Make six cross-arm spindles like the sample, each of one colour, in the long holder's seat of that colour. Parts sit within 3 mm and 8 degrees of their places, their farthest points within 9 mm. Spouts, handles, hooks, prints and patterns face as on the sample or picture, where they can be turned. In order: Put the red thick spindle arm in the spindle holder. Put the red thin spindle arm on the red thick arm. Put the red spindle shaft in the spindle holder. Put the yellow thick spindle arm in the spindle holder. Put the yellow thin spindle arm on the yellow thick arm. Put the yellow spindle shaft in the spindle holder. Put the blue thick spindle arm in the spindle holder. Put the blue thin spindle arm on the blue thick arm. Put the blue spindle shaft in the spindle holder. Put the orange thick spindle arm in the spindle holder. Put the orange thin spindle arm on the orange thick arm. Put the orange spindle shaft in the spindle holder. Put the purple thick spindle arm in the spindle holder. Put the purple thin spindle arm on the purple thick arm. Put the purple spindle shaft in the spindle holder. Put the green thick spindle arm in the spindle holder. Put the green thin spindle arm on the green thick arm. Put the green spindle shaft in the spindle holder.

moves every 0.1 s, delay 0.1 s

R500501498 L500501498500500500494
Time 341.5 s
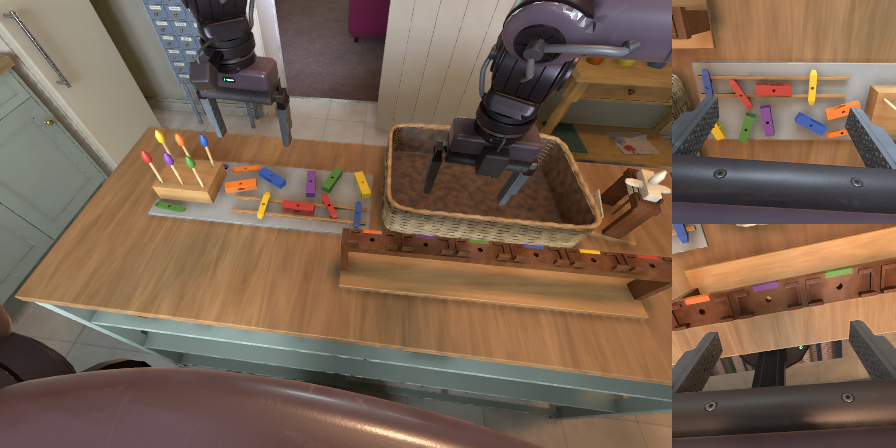C554 R553594336500600500598500479110e595510275 L463582359500600500402500521110e415502301 E512554

R503501498 L501504499
R508500497e500496497 L501509501501500500500
R516500495e503492491 L503518505
R524501493e508494488 L504529508502499500500
R533501492e514499485 L506541512503499499500
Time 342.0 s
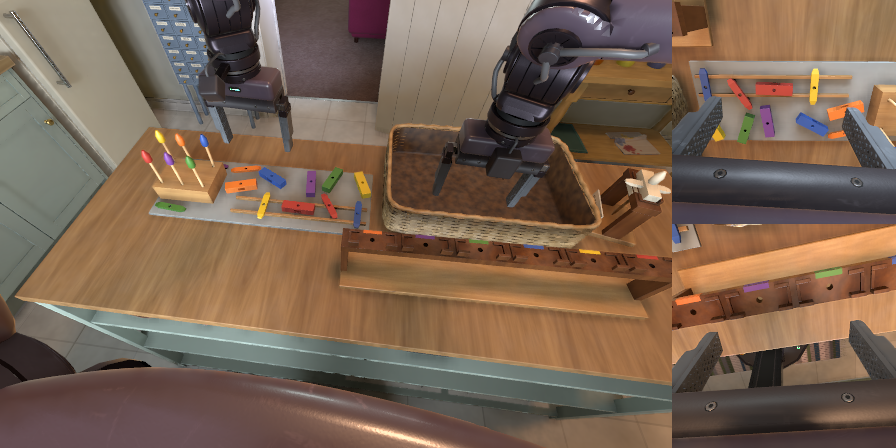C554 R558594335500600500598500479110e597509273 L464588361500600501402500521104e416504302 E512554

R540501491e517502483 L507550515504499499500e501532522
R544501490e518503481 L508554517504499499500e500541526
R546501489e518503481 L507556517504499499500e502544524
R548500488e517504481 L507556517505499499500e506542521
R548500488e515504482 L507556517505499499500e509540518
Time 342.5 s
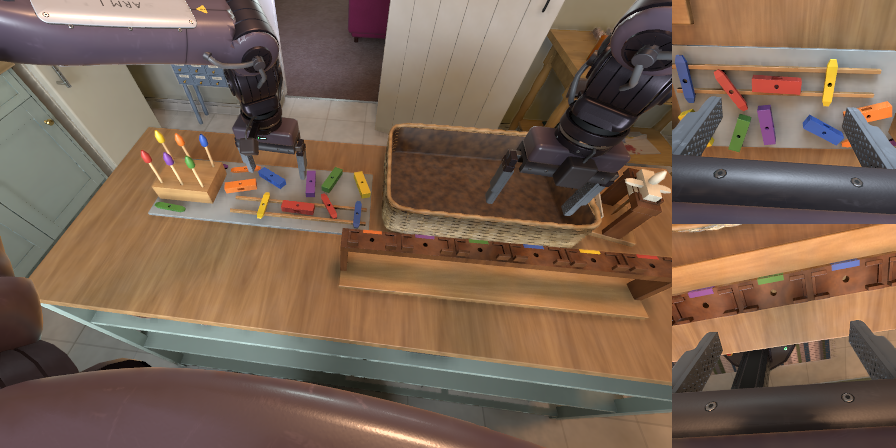C554 R580594330500600500598500479110e606509262 L467616370501600507402500519104e416521313 E512554

R547500488e512504484 L507556517505499499500
R544500489e509504486 L508555517504499499500
R539501490e507504490 L507550515504500499500
R533501492e505503493 L505542513504500499500
R525500494e502501497 L503531510
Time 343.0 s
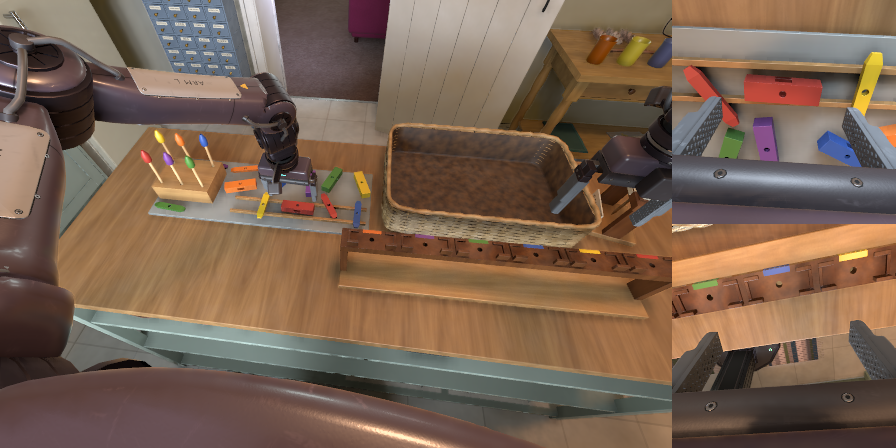C554 R604594325499600500598501479110e614512252 L471644379503599514401500517104e422540321 E512554

R516500495 L502520506502500500500e510517504
R508500496 L501510503
hold
hold
hold
R499501499
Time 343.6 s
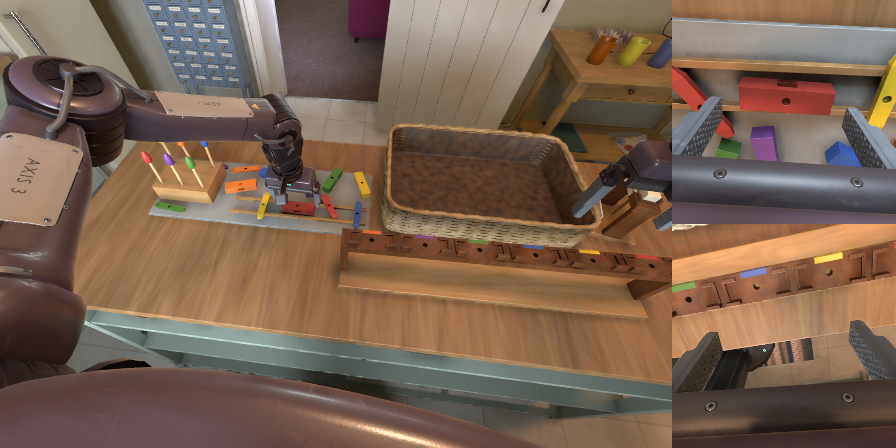C554 R611594323500600500598500479110e615513249 L472652382503599516401500517104e426547323 E512554

hold
R498501498 L498501498
R498501498
L499500498
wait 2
L499505499
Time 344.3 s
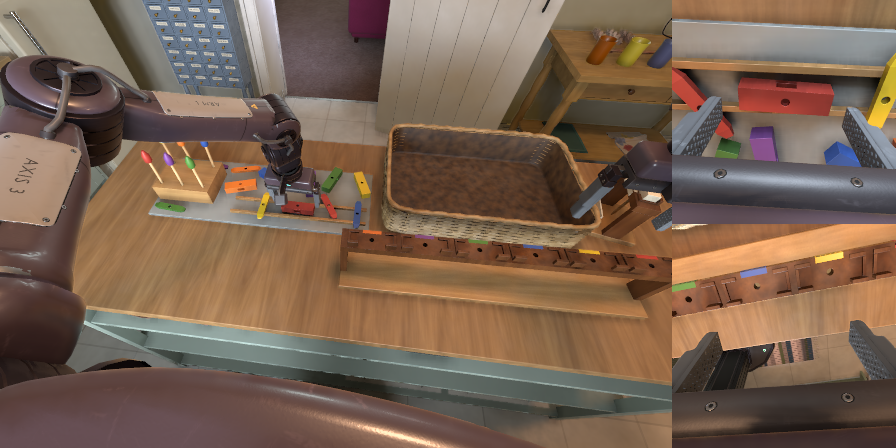C554 R610594323500600500598500479110e616513249 L472652382503599516401500517104e426547323 E512554

L499509500
L499514500500499500500
L499516501
L499514501
L499510500
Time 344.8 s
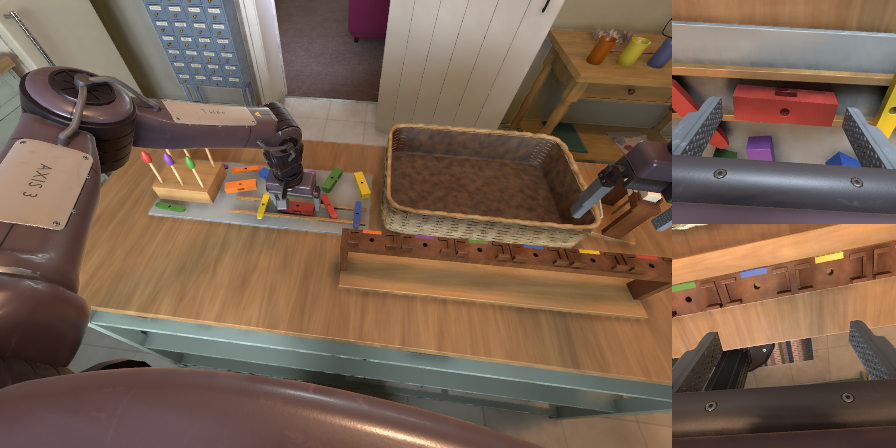C554 R610594323500600500598500479110e615513249 L472658383502599516401500516104e427550323 E512554

L499505499
L499502499
hold
L500501499500500499460
L500501499500500499460
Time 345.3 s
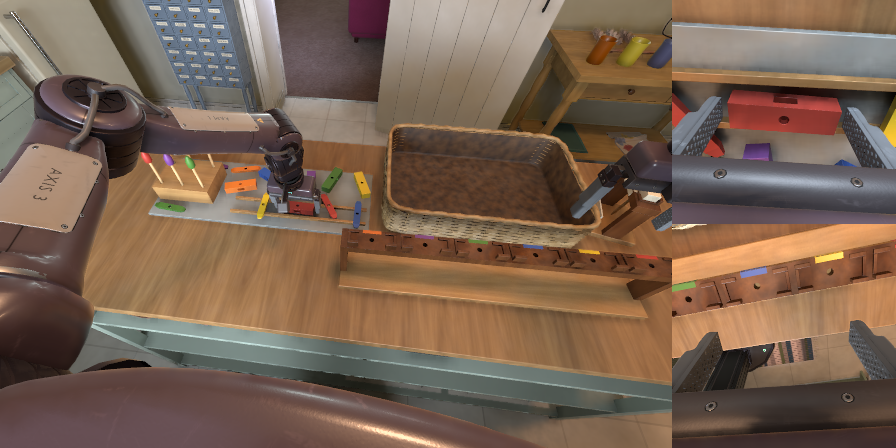C554 R610594323500600500598500479110e615513249 L472660383503599516401500516104e428552323 E512554

L499500499501500500460
hold
L499500499500500500500
L499501499500500500460
L499501499500500500490
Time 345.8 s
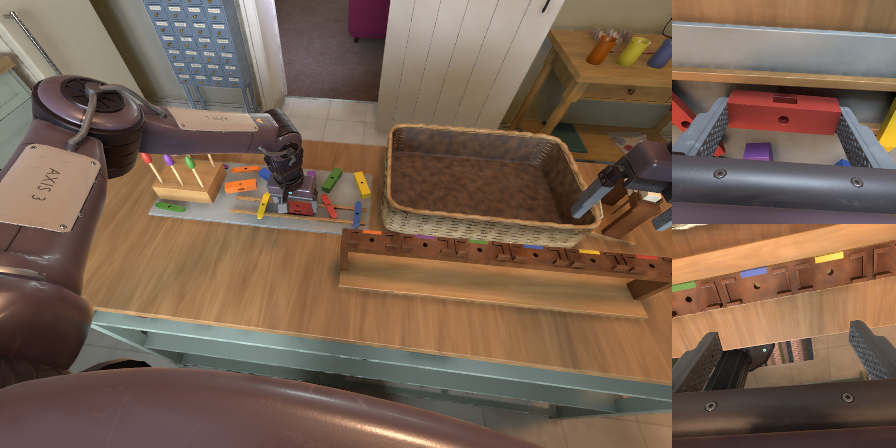C554 R610594323500600500598500479110e615513249 L472660383503599517401500516089e428552323 E512554

L499500498500500500490
L499500498500500500490
hold
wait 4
L499495498
L499487497
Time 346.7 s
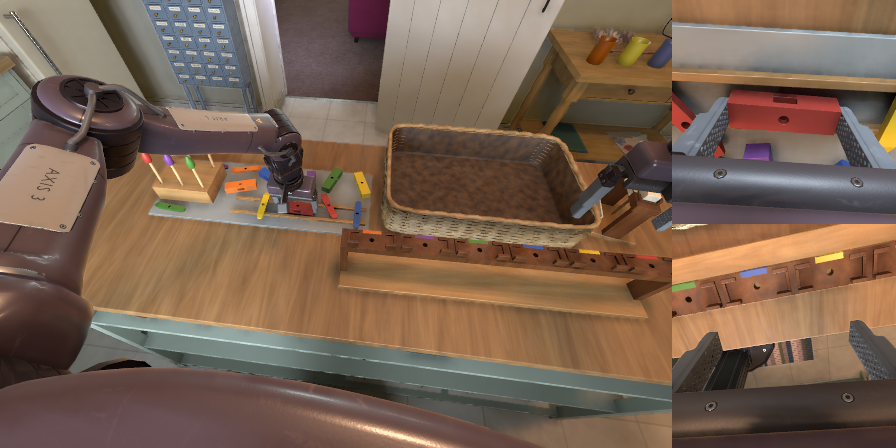C554 R610594323500600500598500479110e615513249 L472660383503599517401500516089e428552323 E512554

L498474494
L498461492e488476496
L498450490e487470494
L497443488e487468492
L497439487e487468490
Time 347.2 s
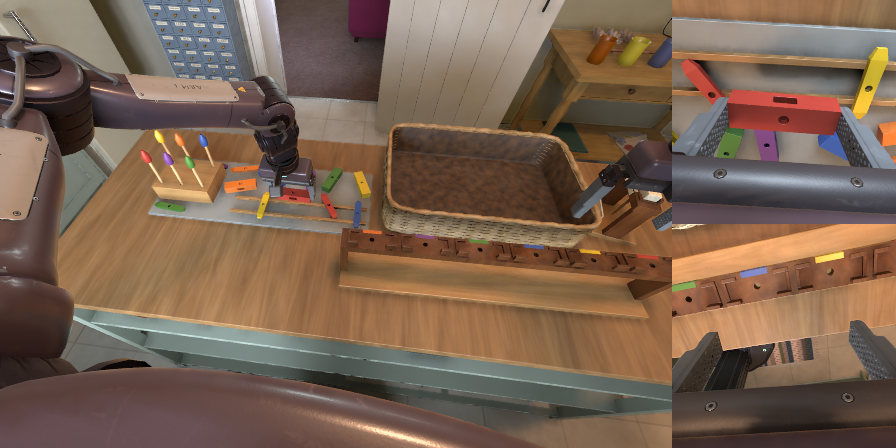C554 R610594323500600500598500479110e616513249 L471640379503598517401500516089e421542321 E512554

L497441487e489471489
L497448488
L497457490
L498470493
L499482496
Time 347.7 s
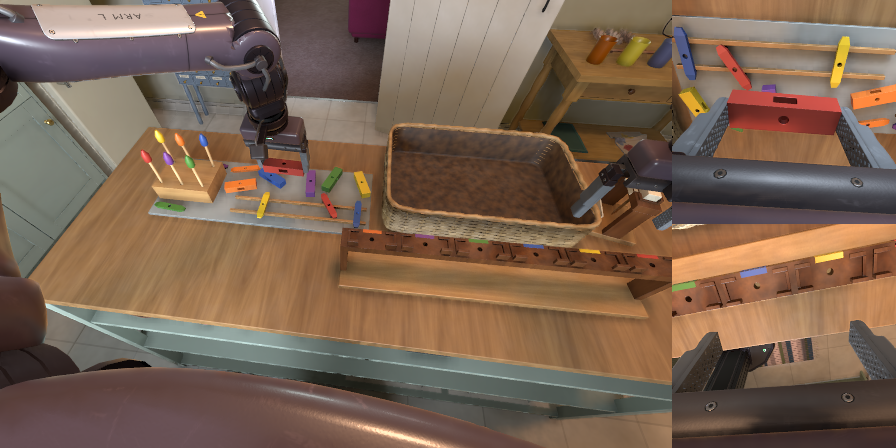C554 R610593323500600500598500479110e615513249 L470611374503598517401500516089e413527315 E512554

L499493498
L499498499
hold
hold
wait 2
B501498499
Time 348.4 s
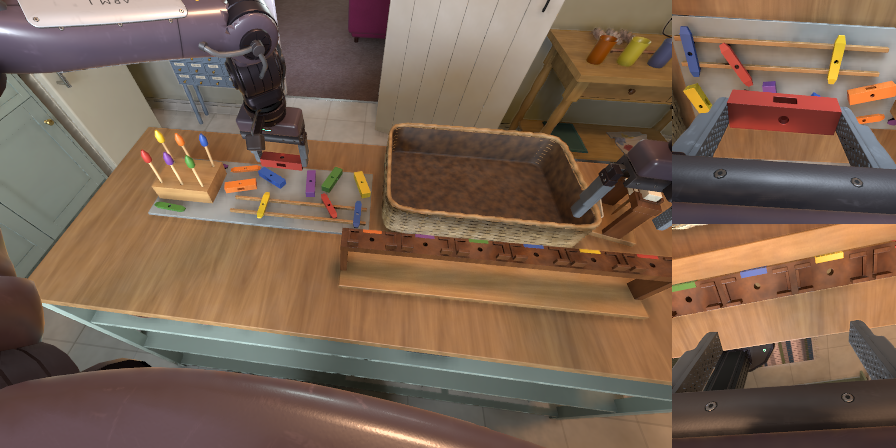C554 R610594323500600500598500479110e615513249 L470608373503599517401500516089e413525314 E512554

B502493496
B504485492
B507476488
B510468484
B511462481
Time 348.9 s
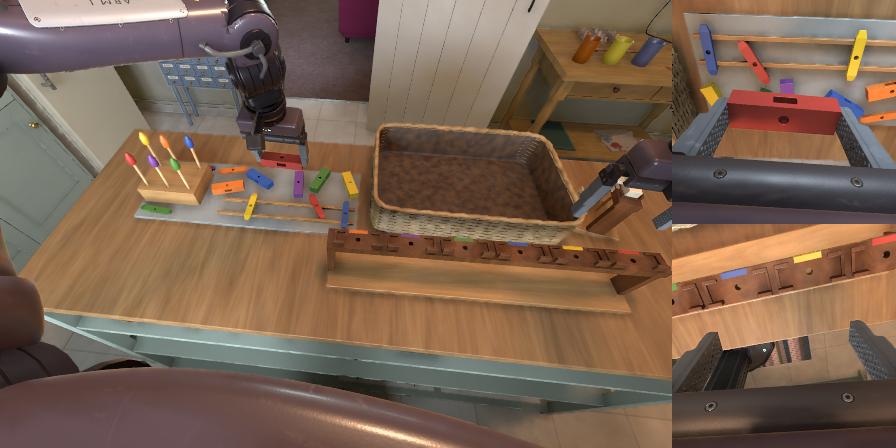C554 R611593323501600500598499479110e615513250 L471608374503598517401501516089e412525314 E512554

L503501499 B512456478
B514451475
B515446473
B516443471
B516440470
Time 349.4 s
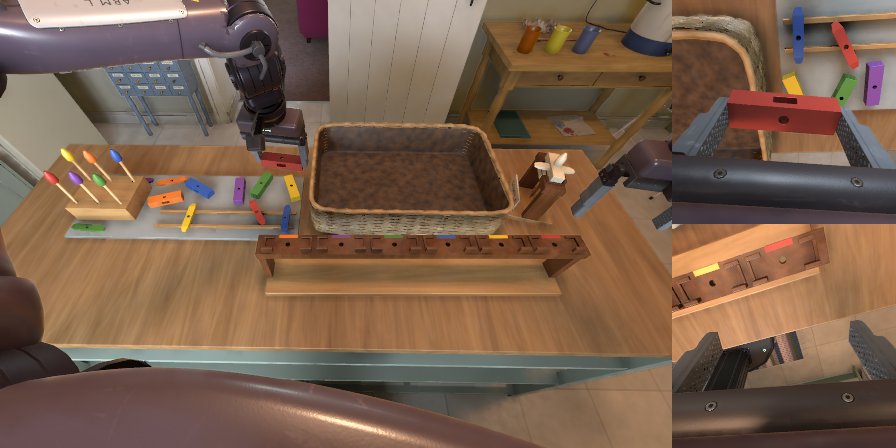C554 R610593323500600500598500479110e612513250 L470608373503599517401500516089e409525313 E512554

B517439469
B517439469
B516440469
B516442470
B515445472
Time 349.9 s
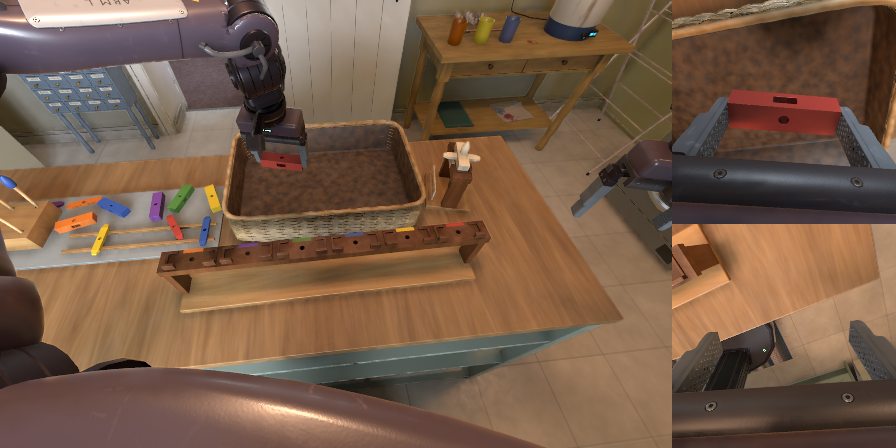C554 R610594323500600500598500479110e612513250 L470608373503599517401500516089e408525312 E512554

B514449474
B513454477
B512460480
B510466483
B508473486
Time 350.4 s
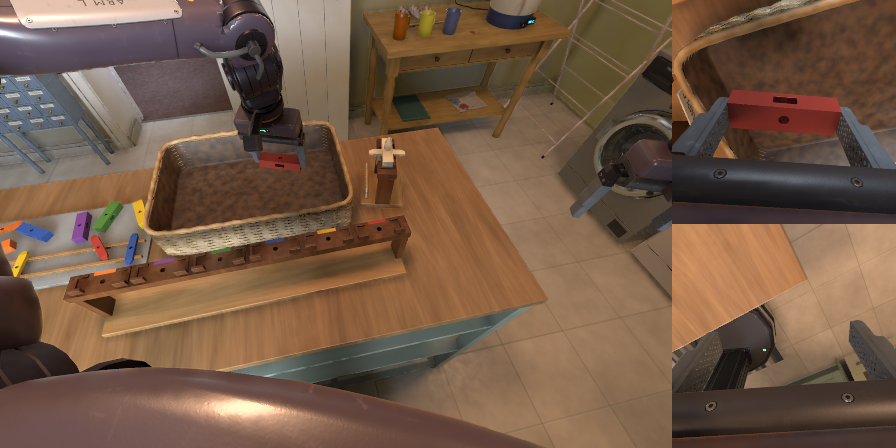C554 R608595322499600499598501479110e611512247 L468608372502599517401499516089e407525312 E512554

B506481490
B503489494
hold
hold
hold
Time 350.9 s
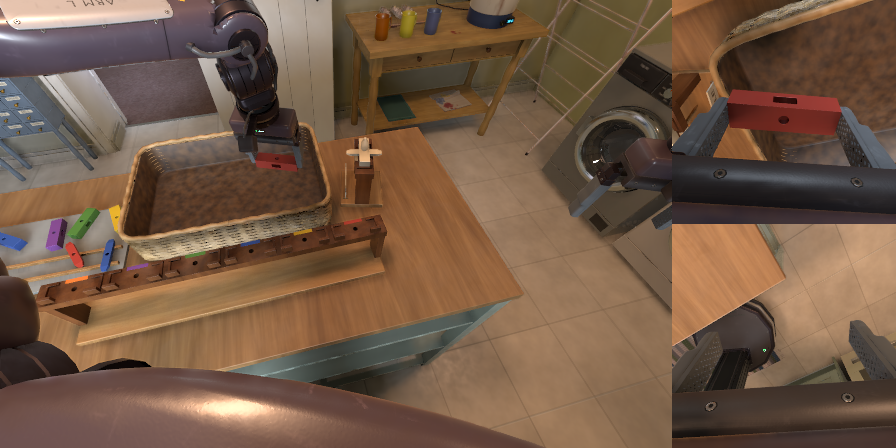C554 R607593322500600500598500479110e612512247 L467608372503599517401500516089e407525311 E512554

hold
hold
hold
hold
hold
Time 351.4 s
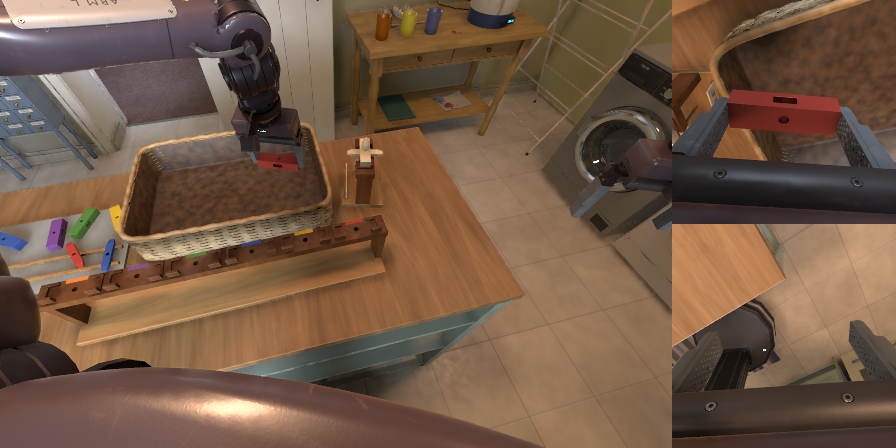C554 R608593322500600500598500479110e613512247 L468608372503599517401500516089e407525312 E512554

R498500499 L501502497500506500500
L506503494500513499500
L512505490500522499500
L516506488500530499500
L518507486500535499500e514497506
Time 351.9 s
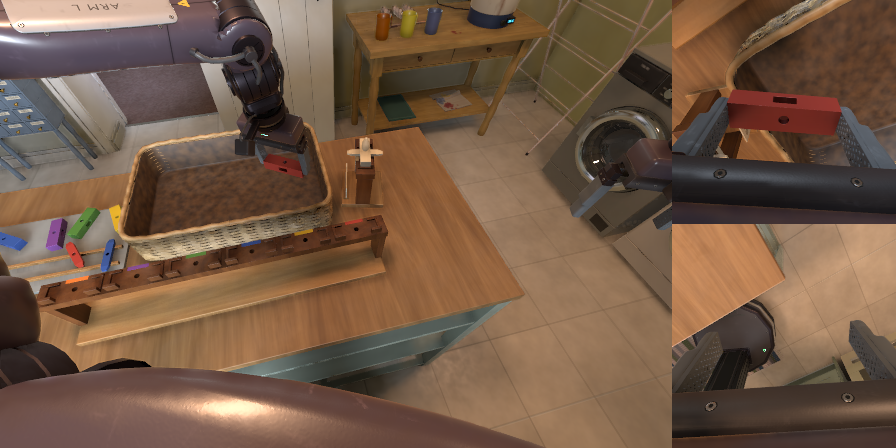C554 R608593322500600500598500479110e613512247 L472609369508599516409501541089e407525311 E512554

L519508486500537499500
L519507486500538499500
L518507485499537500500
L518507485499537500500e526496510
L518508485499537499500e528495510
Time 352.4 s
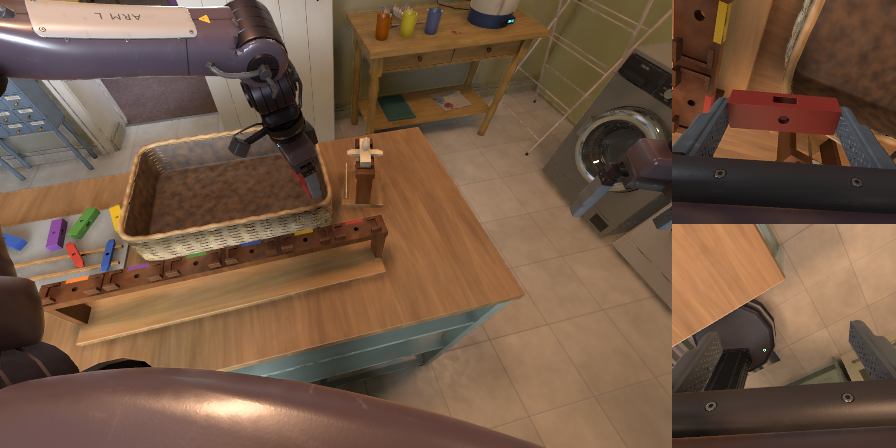C554 R608593322500600500598500479110e613512247 L483613362516599506457502590089e411525313 E512554

L518508485500537499500
L517507485500538500500
L517507485499538500500
L517507485499537500500
L516508485500537500500e542495507
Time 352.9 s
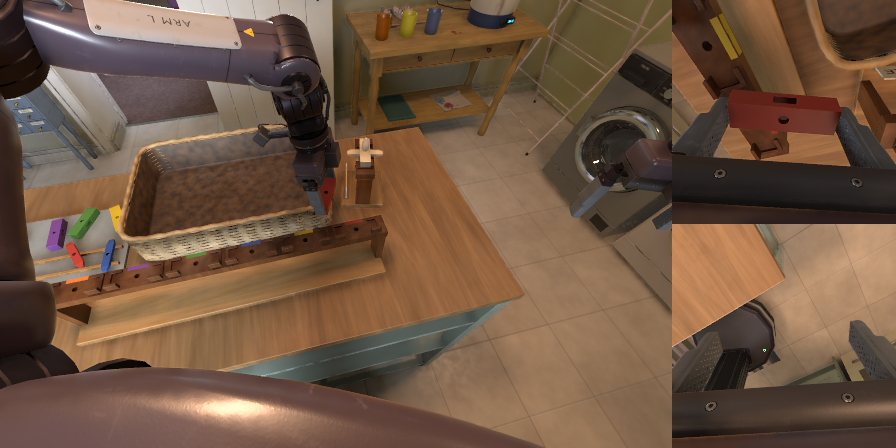C554 R608593322500600500598500479110e613512247 L494617355516598492527504596089e421522316 E512554

L516508485500537500500
L516507486500537500500e542502506
L515507486500537500500e543504505
L515507486499536501500e545502502
L514506487500534501500e543505502
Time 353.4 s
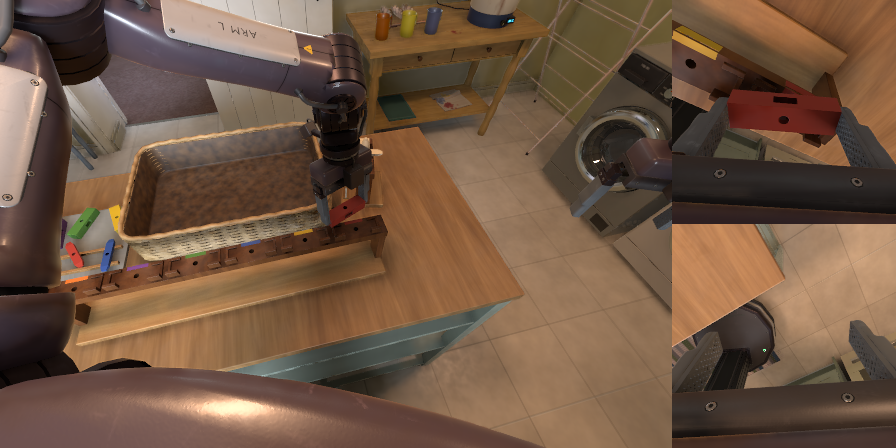C554 R608593322500600500598500479110e612512247 L503621347506598483583505556089e437520318 E512554

L510505490500526500500
L505504493500516500500
L500502496500508500500
R497500498 L498501498
hold
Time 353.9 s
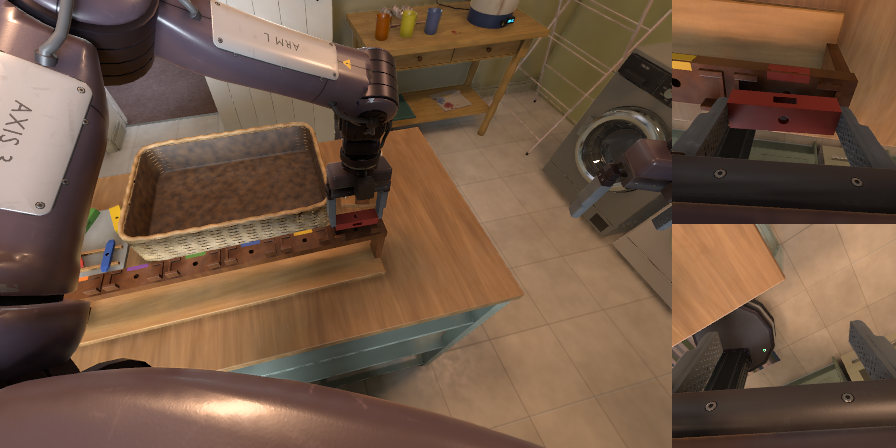C554 R608594322500600500598500479110e612512247 L508623344499598482597505524089e447520318 E512554

hold
hold
hold
L497501498
hold
L497501498
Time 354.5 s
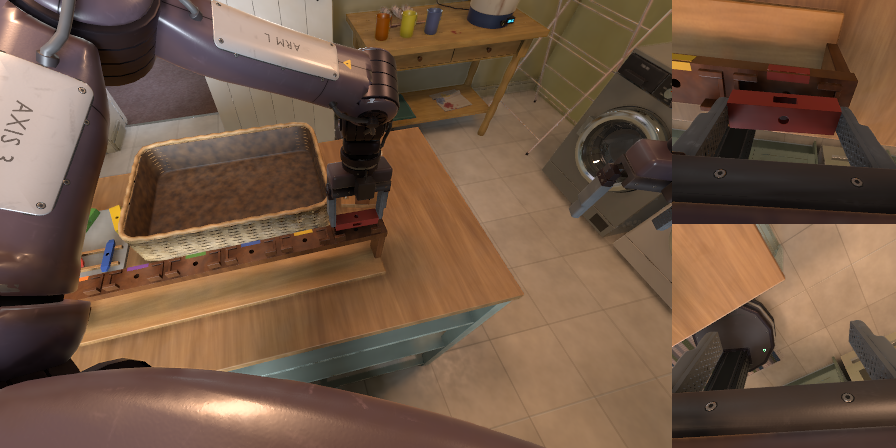C554 R608594322500600500598500479110e612512247 L508623344499598482597506524089e447520318 E512554

hold
hold
L498503498
L498505498
L498507498
L498507498
